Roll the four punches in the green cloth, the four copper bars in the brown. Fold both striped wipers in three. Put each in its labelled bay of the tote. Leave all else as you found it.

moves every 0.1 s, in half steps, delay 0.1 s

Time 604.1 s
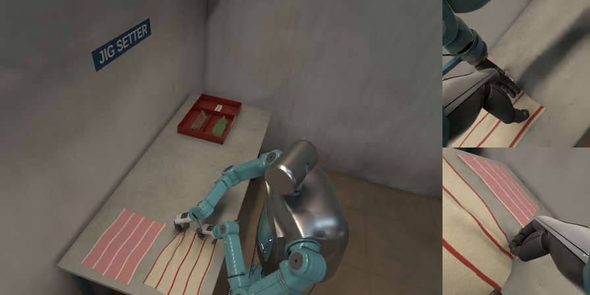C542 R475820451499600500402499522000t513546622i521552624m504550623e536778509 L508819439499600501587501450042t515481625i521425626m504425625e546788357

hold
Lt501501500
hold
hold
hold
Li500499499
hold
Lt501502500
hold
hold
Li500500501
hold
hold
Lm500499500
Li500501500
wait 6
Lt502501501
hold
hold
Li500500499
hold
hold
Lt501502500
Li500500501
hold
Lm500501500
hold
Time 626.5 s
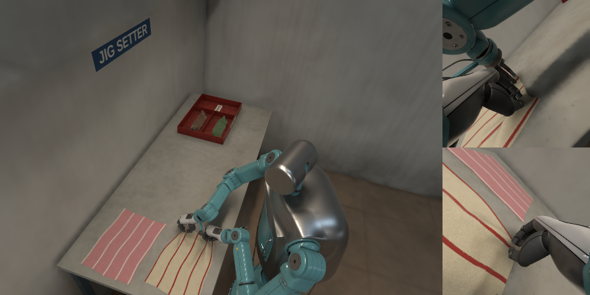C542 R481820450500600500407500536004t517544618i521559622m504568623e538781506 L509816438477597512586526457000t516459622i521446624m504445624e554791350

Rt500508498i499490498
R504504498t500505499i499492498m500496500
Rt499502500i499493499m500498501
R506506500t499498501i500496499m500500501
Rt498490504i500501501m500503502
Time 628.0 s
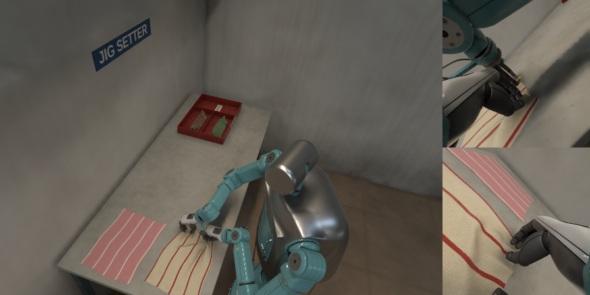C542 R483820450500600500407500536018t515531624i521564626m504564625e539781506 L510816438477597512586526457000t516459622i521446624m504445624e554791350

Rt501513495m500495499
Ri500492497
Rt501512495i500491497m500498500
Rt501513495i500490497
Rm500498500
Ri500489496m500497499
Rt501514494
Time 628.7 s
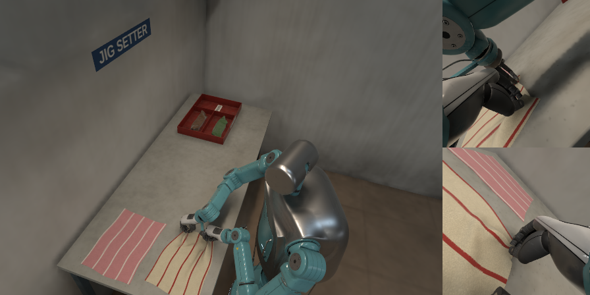C542 R483820450500600500407500536000t517543621i521556624m504554623e539782506 L509816438477597512586526457000t516459622i521446624m504445624e554791350

Ri499488496
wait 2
R500502500t501515494m500497500 L499498502
R498498499m500497499 L499496502
R497488497500498500500i499488495 L498490499498500499500
R495476496500496500500t501516493i499487495m501497499 L500486497497500497500
R493470496 L498484499498500496500
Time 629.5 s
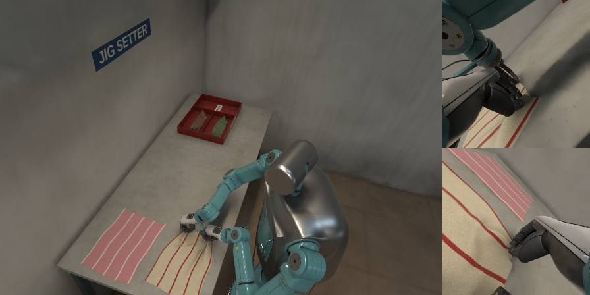C542 R482818449500600500406500535000t516543622i520556624m504553623e538781506 L509815438478597511587525457000t516459622i521446624m504445624e554791351

R493470496500498500500 L497482497
R494472495t502517493 L497480497498500499500
R494470495500498500500 L498480496498500499500
R492470493i500486495m500496499 L498478496e484492500
R492472493502498501500m500496498 L498478496498500499500
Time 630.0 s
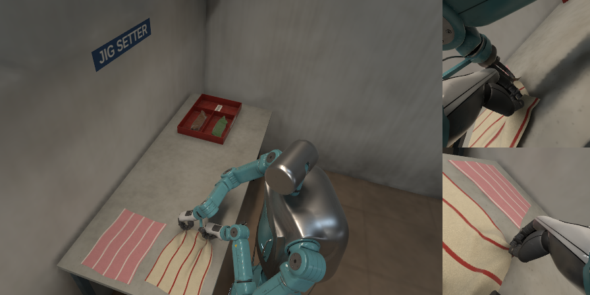C542 R481810448500600500406500533000t516544622i520556625m505554624e535779505 L509810437480597510587523456000t516459622i521446624m504445624e551790352

R492472493502498501500i500486494 L497478495
R492472493t502518492i500486494m500496498 L497474495498500499500
R492474493502498501500 L497472495
R491472492500498503500 L497472495
R492474493500498503500 L497472495
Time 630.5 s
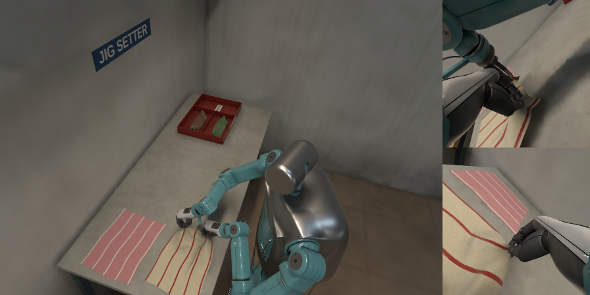C542 R479804447499600501405499532000t517543623i522555625m504553623e532777503 L508804436480598509587522456000t516459622i521446624m504445624e548788352

R492476493500498503500e484486497 L497472495
R494482495 L498480496
R494488498 L500488497
L500494497
hold
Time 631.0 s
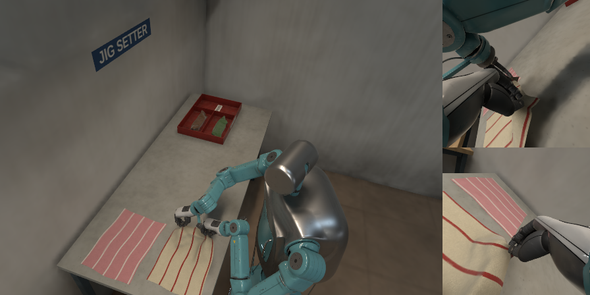C542 R477798445497600501405497530000t517543623i522555625m504552623e529775502 L508798434480598509587522456000t516459622i521446624m504445624e546787353

R500500500
L500500500
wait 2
R498494499502500501500 L500492497
R498482496 L498484496501500498500
R498466490500500503500 L497468492
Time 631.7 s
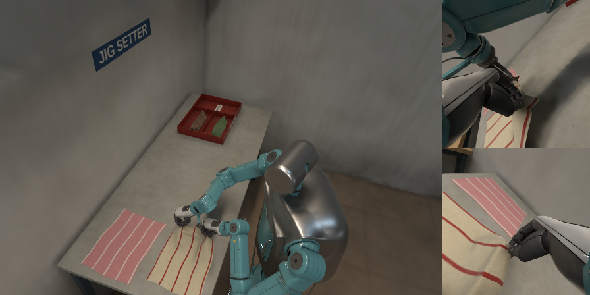C542 R477798445497600501405497530000t517543623i522555625m504552623e529774501 L507798434481598509587521456000t516459622i521446624m504445624e545787353

R496452486500500503500 L495454488e479482500
R495444485502500504500 L495446485500500503500e474480499
R496442483502500504500e459446496 L493444486502500504500
R496444486502500504500e447416512 L495446488
R496442489502500504500e449402516 L494444489502500501500
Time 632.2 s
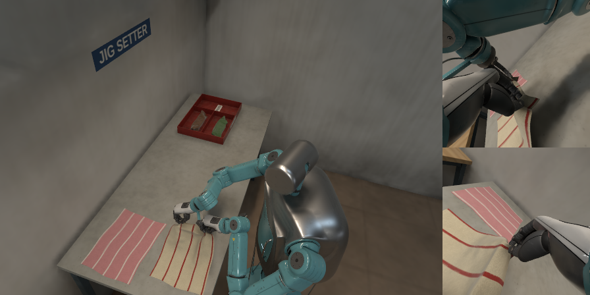C542 R476786442494600502405494530000t517543623i522555625m504552623e522768498 L506786431480597510587523456000t516459622i521446624m504445624e541783353

R498442490502500504500e460410510 L494444492502500504500e466470502
R498442490502500504500e468416507 L494442492503500505500e459458496
R497442492502500504500e475422502 L494442492503500505500e455450490
R495442493500500506500e480428499 L494442492503500505500e457448492
R495442493502500507500e484434497 L495444493502500507500e460446491
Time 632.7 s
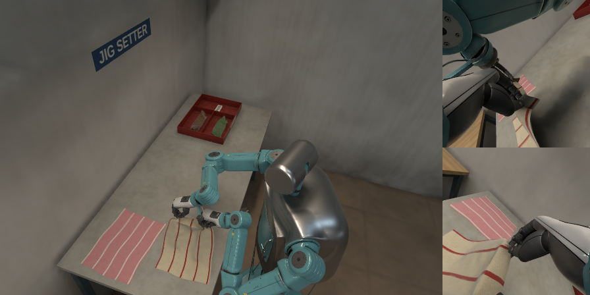C542 R475771439489599504405489530000t517543623i522555625m504552623e512745500 L504771429476596513586527457000t516459622i521446624m504445624e532774353

R495442493502500507500e488438495 L494444495502500507500e463444491
R494440495502500507500e491440495 L494442495505500507500e464442490
R494442498502500507500e494444498 L493442496505500507500e467440490
R492442501503500508500e497448497 L490442499503500508500e470438492
R490442502503500508500e500450500 L489442504503500508500e474436493
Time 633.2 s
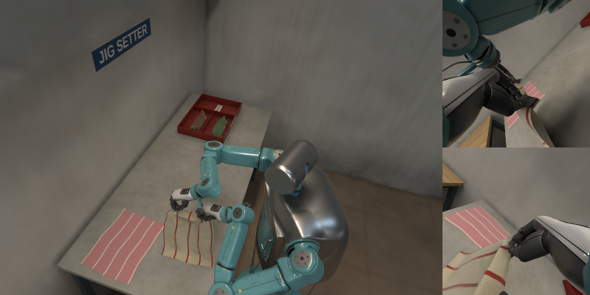C542 R473756438483598505406482530000t517543623i522555625m504552623e509729499 L503756427470594516584534458000t516459622i521446624m504445624e522760351

R486444504502500510500e502448501 L488444505505500507500e478436492
R483444504502500510500e505444504 L483444504505500507500e481436489
R481446507502500510500e508442507 L479446506503500508500e484438488
R477448509503500508500e510442506 L474448509503500508500e487440491
R468454512502500507500e512446508 L467454511e490454496
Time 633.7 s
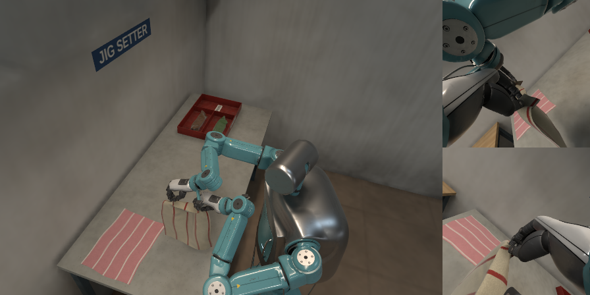C542 R469741439475596508408474529000t517543623i522555625m504552623e510715500 L498741429464591519581541459000t516459622i521446624m504445624e516743348

R461460514500500506500e513454509 L461460514e492466503
R456466517e511470509 L456468517e495466503
R453470520500500503500 L453472520e496460499
R450476520 L450478520502500501500e497468503
R450482520 L449482519
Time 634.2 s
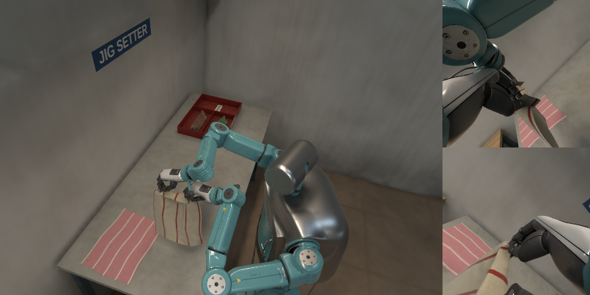C542 R459731443471595509409470529000t517543623i522555625m504552623e513705502 L488731433462590519581543459000t516459622i521446624m504445624e514732349

R448486521 L446488519
R446490519 L446490519
R445492518500498503500 L446492519
R444494515 L445494518
R444496515502498501500 L445496518500498500500
